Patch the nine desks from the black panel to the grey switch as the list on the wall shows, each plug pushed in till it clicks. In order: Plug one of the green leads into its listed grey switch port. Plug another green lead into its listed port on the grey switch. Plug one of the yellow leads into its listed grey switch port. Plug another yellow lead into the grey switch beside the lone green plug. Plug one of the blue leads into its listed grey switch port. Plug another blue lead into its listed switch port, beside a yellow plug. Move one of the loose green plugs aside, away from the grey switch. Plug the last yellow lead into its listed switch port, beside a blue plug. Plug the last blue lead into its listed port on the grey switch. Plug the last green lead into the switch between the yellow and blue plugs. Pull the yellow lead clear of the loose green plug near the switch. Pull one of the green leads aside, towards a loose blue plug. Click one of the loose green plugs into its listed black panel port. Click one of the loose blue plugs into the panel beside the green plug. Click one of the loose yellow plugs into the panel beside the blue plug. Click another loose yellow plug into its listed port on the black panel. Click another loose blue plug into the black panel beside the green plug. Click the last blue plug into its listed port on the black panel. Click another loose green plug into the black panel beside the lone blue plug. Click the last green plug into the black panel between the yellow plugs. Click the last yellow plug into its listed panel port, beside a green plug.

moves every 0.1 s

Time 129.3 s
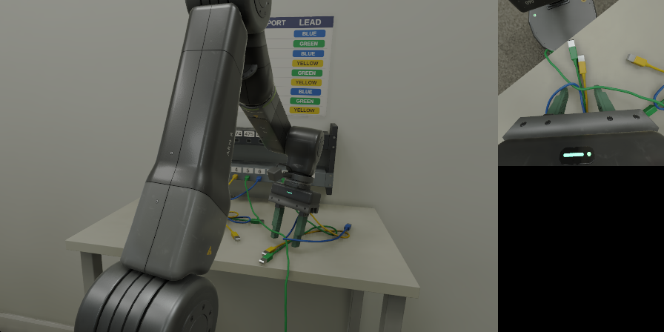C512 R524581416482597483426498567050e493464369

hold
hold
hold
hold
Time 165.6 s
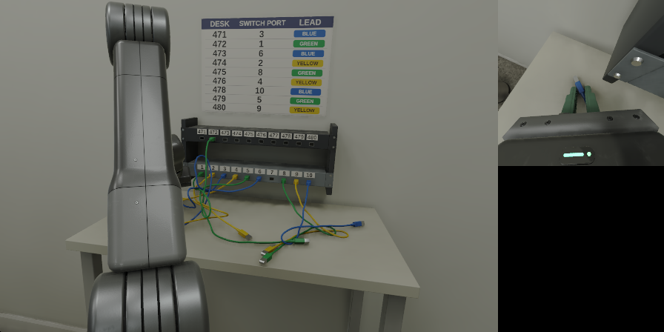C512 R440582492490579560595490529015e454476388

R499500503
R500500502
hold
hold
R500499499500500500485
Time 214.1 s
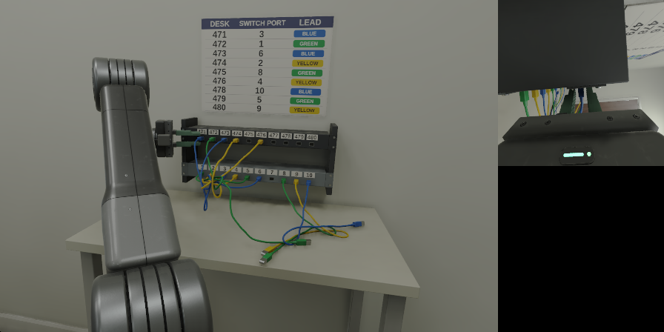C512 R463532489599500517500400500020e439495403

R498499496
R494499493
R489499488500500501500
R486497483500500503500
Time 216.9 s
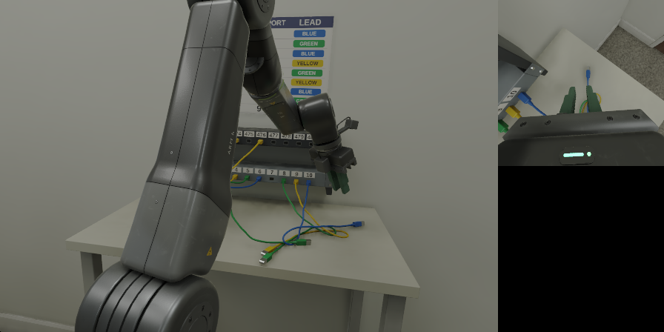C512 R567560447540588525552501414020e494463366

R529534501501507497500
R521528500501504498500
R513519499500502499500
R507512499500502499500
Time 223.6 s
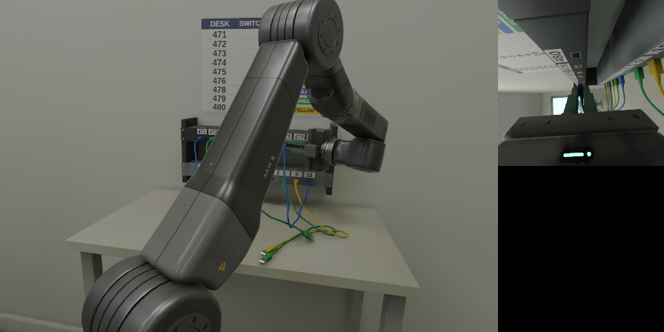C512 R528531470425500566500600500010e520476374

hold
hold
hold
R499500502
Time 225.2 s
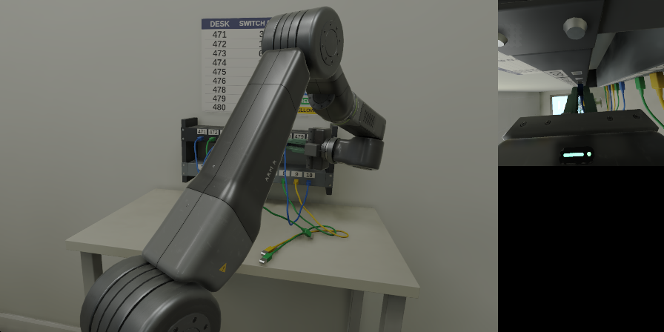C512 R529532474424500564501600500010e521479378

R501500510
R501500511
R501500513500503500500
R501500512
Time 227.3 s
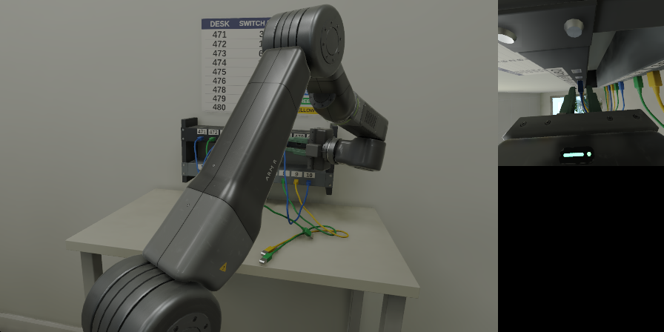C512 R530532472425500566500600500020e521478376

R509502474497503493500
R509503471495504489500
R508504475493505486500
R506505480492506485500
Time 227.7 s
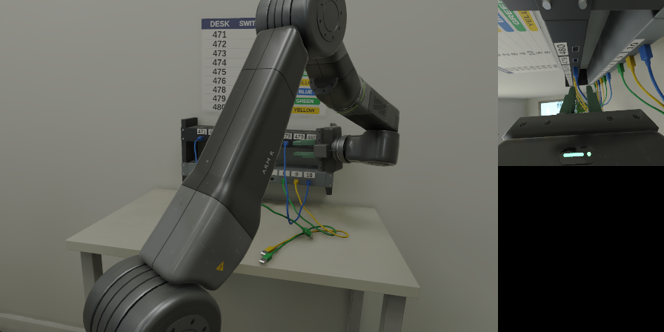C512 R534533461430515570515599493020e517471367

R505504483492506486500
R505505482491505485500
R506510477484507480500
R507515471478510475500
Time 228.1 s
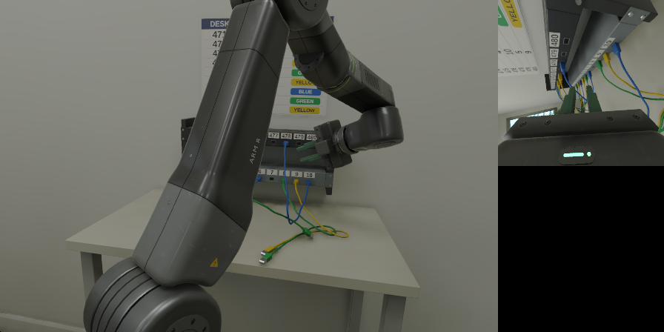C512 R537537453444544571537589474020e507463358

R507520469473511475500
R506524471470512478500
R504522478474510485500
R502518484479507490500
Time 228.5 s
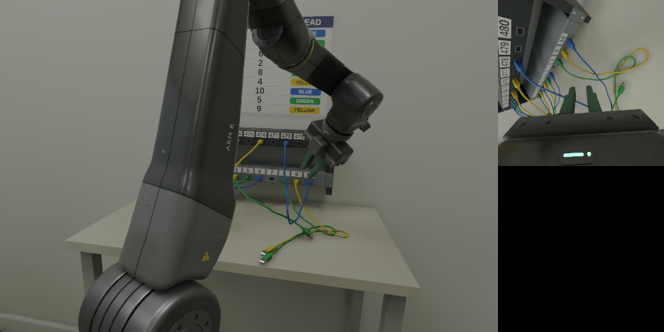C512 R540546440473582551553557437020e494458351

R501517487481506494500
R499516487481505495500
R499516487482504496500
R499516488483504497500
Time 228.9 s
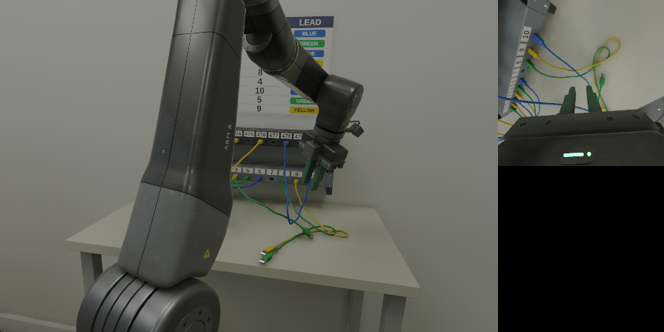C512 R540553435483595527551532420020e493459355

R499516487484504499500
R499517487484503500500
R499520487483503500500
R499523488484503500500
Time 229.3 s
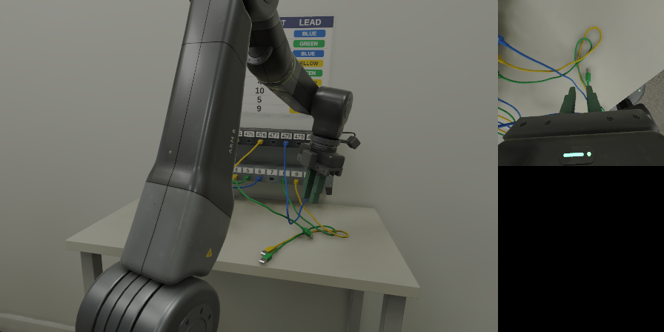C512 R540561429485599503546510412020e495462363

R499519491489502501500
R499512495494501501500
R499505497497500500500
hold
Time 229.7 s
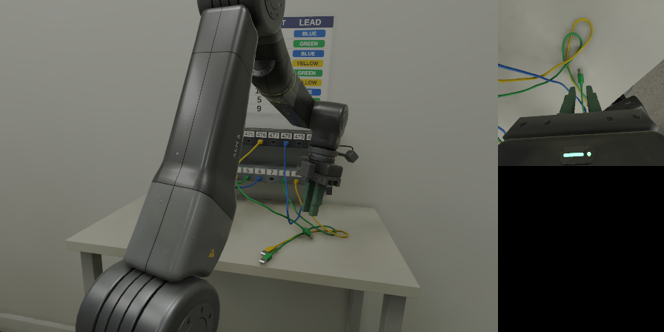C512 R539568427484598492544500410020e498465368

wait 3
R500500500
hold
hold
R500499499
hold
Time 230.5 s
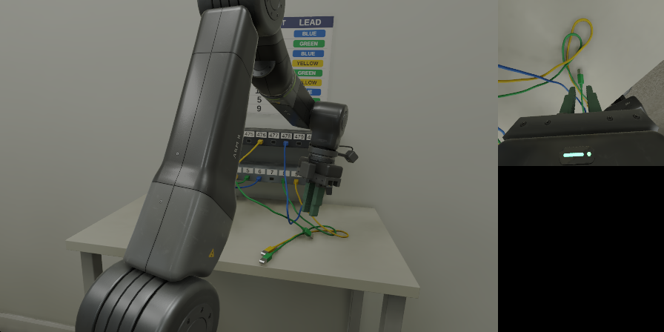C512 R540568427484598492545500411020e498465369

hold
R500501498504503503500
R500503497508507506500
R501505495513512510500
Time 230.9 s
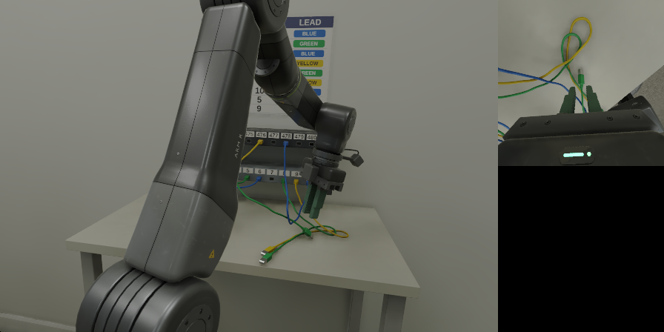C512 R540569427478597502538510408020e499464367

R501506494518516513500
R502506493521518515500
R502507494521518516500
R502507495520518515500
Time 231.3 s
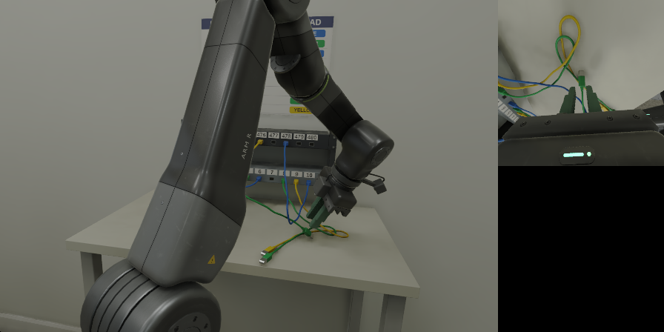C512 R541572424462584539506544410020e504463359

R502507496518517513500
R500508499513512509500
R497510503507507506500
R494512507503503503500
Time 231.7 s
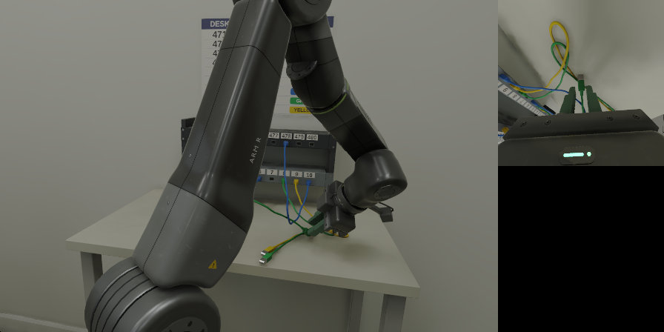C512 R541577425460571558486558420020e510464357

R492512508
R494509507
R496505504500500499480
hold
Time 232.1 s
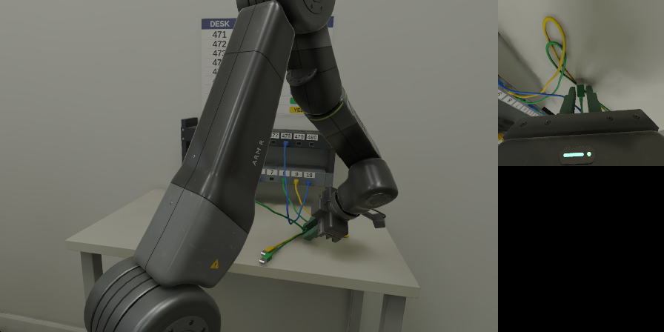C512 R538580427461571558486558420020e512466360

R499500500
hold
hold
hold
R499496500500499499500
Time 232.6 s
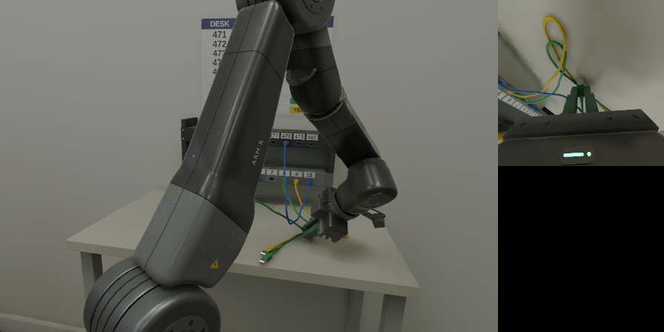C512 R538580427461571558486558420013e512466360

R499491500499496497500
R499483501498492493500
R499476502498488490500
R498470505497483486500
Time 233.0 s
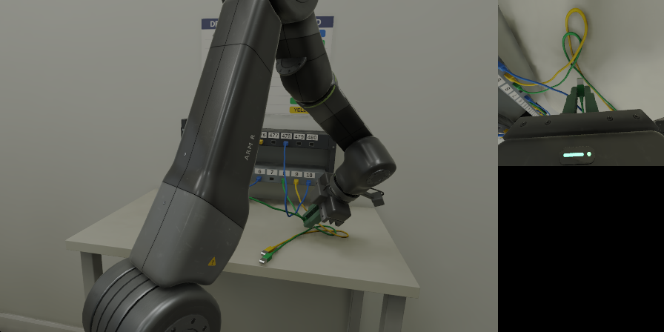C512 R538572428462577550505556418013e506463358

R498468508496479483500
R498473508497481484500
R498479507499484486500
R498482508499485488500
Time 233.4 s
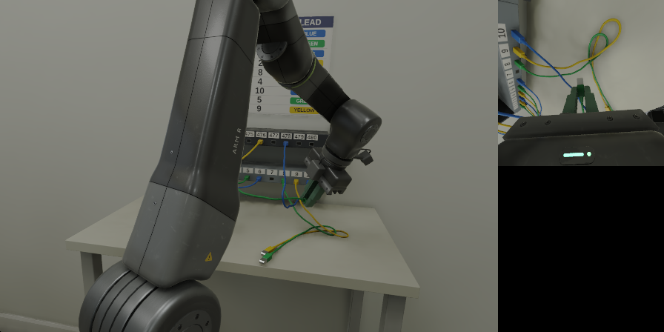C512 R538561432469587537540548422013e498460356

R498482508499486488500
R499483508500486488500
R499483508500486488500
R499482509500487487500
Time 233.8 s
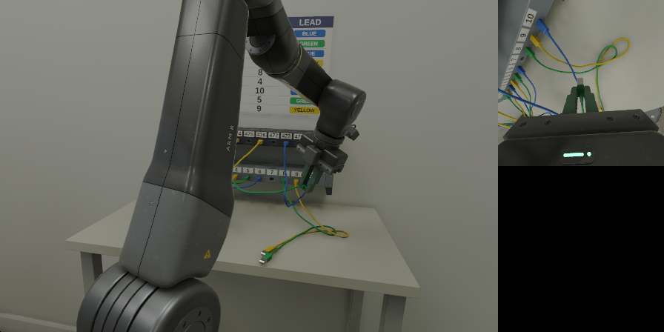C512 R538553436478593530564537433013e494459355

R498482509501487487500
R498483509502488489500
R498484509502489490500
R498484510502489490500
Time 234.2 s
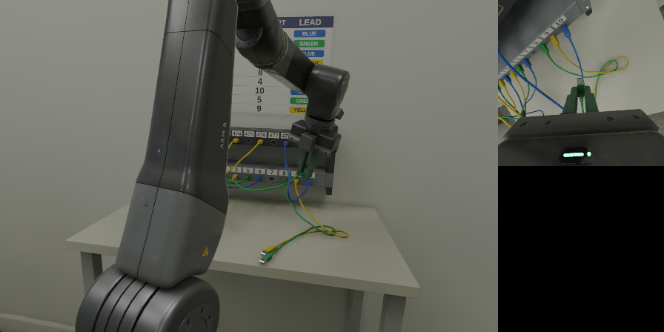C512 R537546440489595529581526447013e490458354

R498483510502490490500
R498484510502491490500
R497485510502491491500
R497485511502491492500
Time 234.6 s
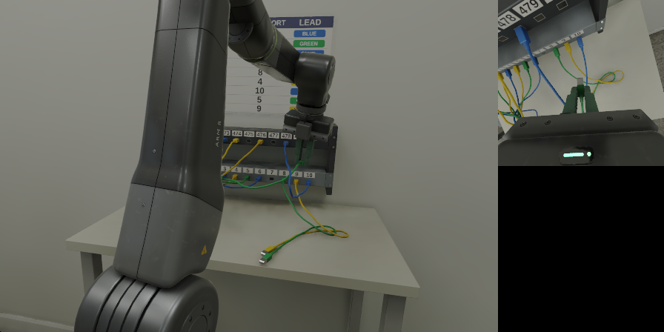C512 R536539445499595531590514460013e487458353

R498485511502491492500
R498487512503492493500
R498488513503493494500
R499488514502494494500
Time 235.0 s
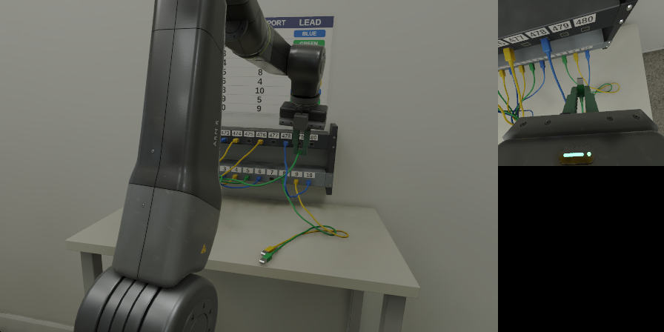C512 R535534451505594535596506471013e486458353

R499489516502494495500
R500491522502493496500
R501494528502494497500
R502499528502497498500
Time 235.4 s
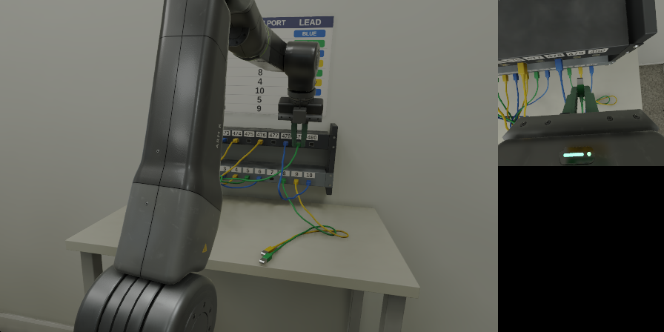C512 R536531462507593537598501480013e487459359

R503503523501499499500
R502503515
R501502509
R501500503
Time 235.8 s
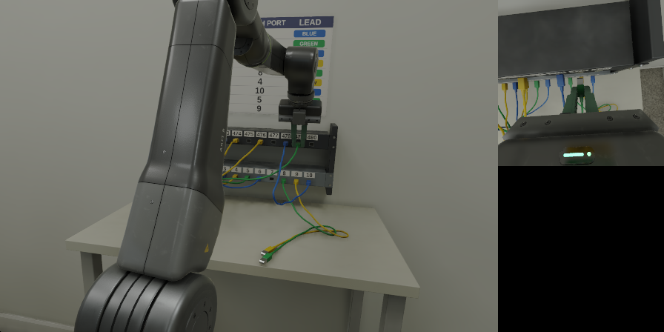C512 R537532468507592538598500481013e489462366

R500500500
hold
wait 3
R500500501499499500500
R500500503
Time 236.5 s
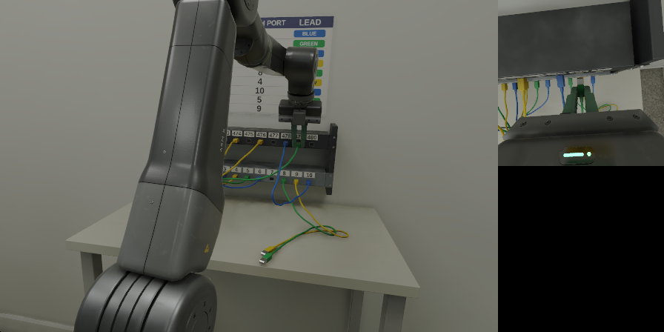C512 R537532469507593537598500481013e489462367

R500500505
R500498504
R500498504
R501499504
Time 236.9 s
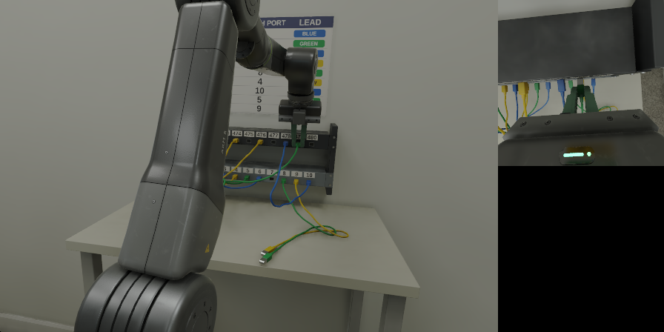C512 R537532471507593537598500481013e489463369

R501500505
R500499505
R500499505
R501499506
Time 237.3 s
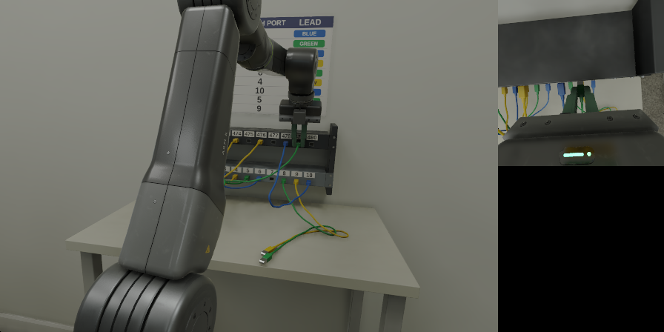C512 R538532472507593536598500481013e490464371

R501499508
R501499509
R502499511
R502499512
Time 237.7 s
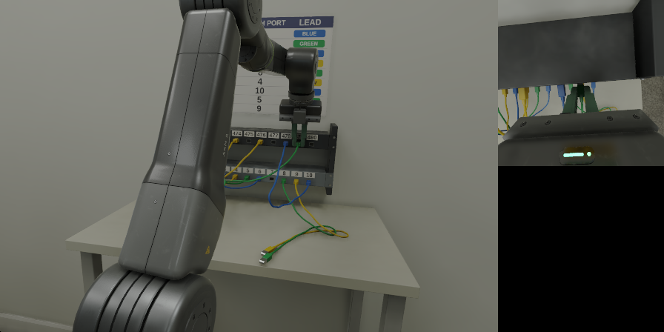C512 R538532473506593535598500481013e491465373

hold
hold
R500499504
R500500501502500499510
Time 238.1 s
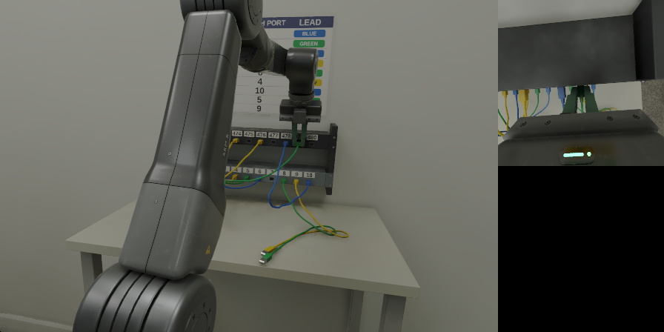C512 R538532474507593535598500481012e491465373

R499499500502500499508
hold
hold
hold
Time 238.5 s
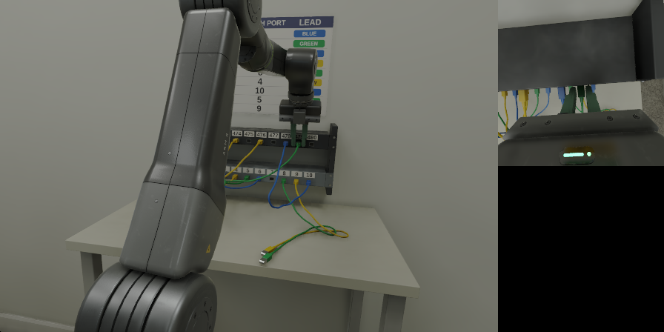C512 R538532474507593536598500481021e490465372

hold
hold
hold
hold
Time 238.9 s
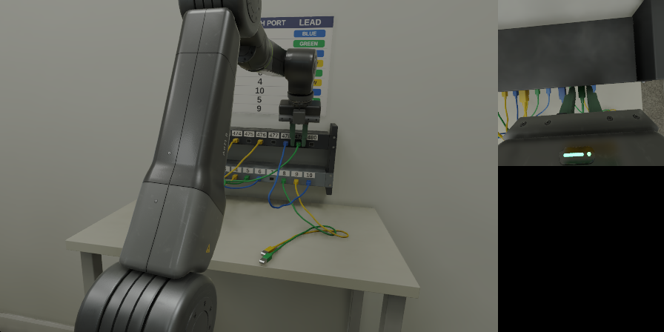C512 R538532474507593537598500481020e490465372

hold
R501499498
hold
hold
hold
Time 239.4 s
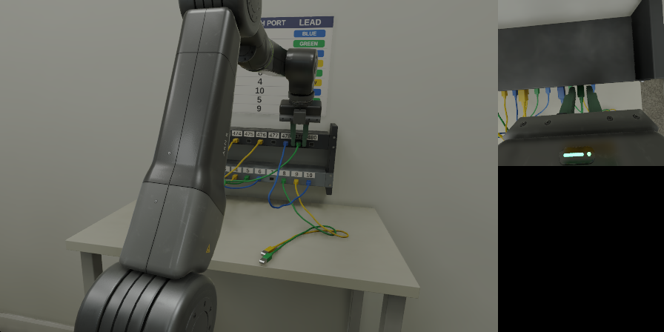C512 R538532474507593537598500481020e490465371

R499496497
R498493494
R497488487499497500500
R496484479498493500500
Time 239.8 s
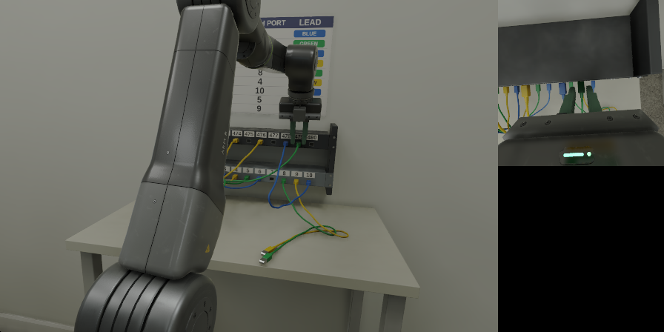C512 R537529471507593536599500483020e490463369

R494484468497486500500
R491487458495478501500
R489491450493469500500
R487496447493463499500
